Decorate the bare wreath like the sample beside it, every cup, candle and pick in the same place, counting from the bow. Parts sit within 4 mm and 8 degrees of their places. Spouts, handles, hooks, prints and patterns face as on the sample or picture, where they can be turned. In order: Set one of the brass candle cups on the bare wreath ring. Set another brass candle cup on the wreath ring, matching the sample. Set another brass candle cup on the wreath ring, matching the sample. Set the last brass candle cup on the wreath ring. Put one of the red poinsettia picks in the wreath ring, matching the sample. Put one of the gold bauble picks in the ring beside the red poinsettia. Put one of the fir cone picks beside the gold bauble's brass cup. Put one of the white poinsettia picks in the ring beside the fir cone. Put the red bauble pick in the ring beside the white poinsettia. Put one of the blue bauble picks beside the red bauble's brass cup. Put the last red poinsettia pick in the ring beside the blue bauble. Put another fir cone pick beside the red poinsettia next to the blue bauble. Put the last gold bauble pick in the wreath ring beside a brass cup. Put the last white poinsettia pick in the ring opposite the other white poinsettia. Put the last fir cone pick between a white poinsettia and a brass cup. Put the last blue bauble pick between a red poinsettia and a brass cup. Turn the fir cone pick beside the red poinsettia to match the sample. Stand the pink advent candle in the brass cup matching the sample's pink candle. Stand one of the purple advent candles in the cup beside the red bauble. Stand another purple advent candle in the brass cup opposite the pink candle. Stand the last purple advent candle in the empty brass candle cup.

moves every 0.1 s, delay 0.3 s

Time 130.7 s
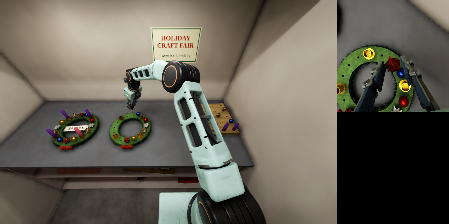C546 R437648410472594518553499585038e510552335

hold
hold
R500509500
R500519499500499500500
R500527499
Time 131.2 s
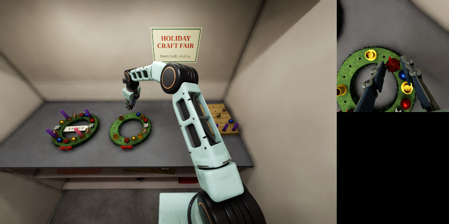C546 R437648410471594519553499585038e510552335

R500528500500499500500
R500522500
R500515500
R501511500
R501511500
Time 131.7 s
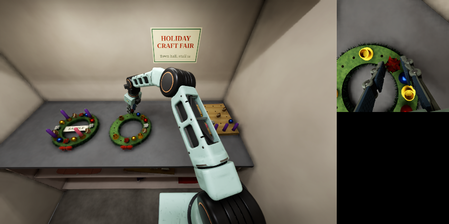C546 R436661409471594518552500585038e509558337

R500507500
hold
hold
R500509500
R500513500
